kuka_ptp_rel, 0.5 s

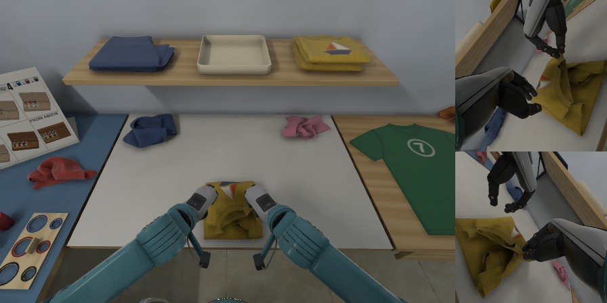R joints 3 25 -45 123 -14 -58 26, 387 -74 98, 35 0 -94, 83 47 30, 0, tips 12 40 126, 23 49 125, 2 53 127. L joints 8 24 -49 121 -13 -62 30, 385 57 94, 30 0 -95, -85 46 -27, 19, tips 15 -29 124, 21 -62 125, 4 -64 125. Torso joints 392. Base. Head 0 50. Camera 119 0 645, 65 0 -76, 0 -100 0

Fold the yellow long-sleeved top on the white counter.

L: PTP_REL {A1 0.90, A2 -2.80, A3 0.64, A4 -3.47, A5 4.27, A6 -3.80, A7 0.23}
L: GRIP(29.5)
L: SET_middle({middle_x 0.0, middle_y -1.5, middle_z 0.0})
